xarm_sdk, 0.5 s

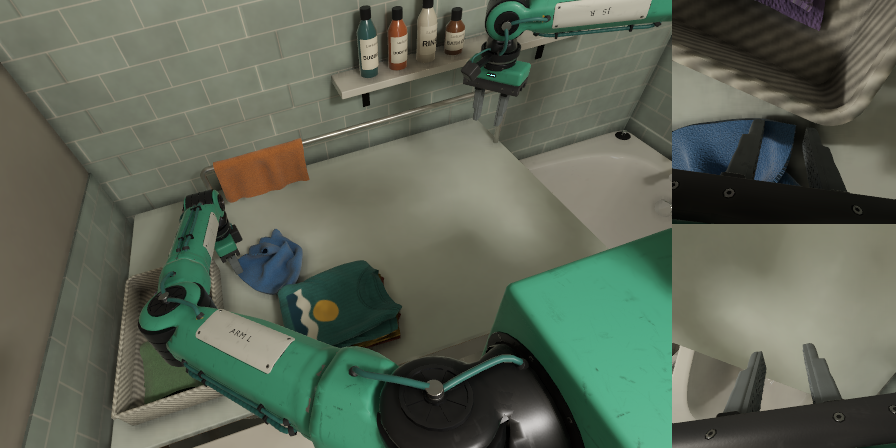R 623 -143 315, 1 0 -100, 82 57 0, 36. L 694 504 18, -8 -2 -100, 97 22 -8, 37. Base. Camera 4 320 820, 66 -10 -74, -29 -95 -13
right.set_servo_cartesian([623.1, -143.2, 315.3, 179.8, 0.4, 124.7])
right.set_gripper_position(277)
left.set_servo_cartesian([694.0, 504.0, 17.6, -175.4, 0.0, 102.8])
left.set_gripper_position(286)
base.move(0.0, 0.0, 0.0)

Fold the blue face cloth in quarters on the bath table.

right.set_servo_cartesian([622.9, -143.1, 315.5, 179.8, 0.4, 124.7])
left.set_servo_cartesian([693.5, 504.4, 13.6, -175.7, 0.0, 102.8])
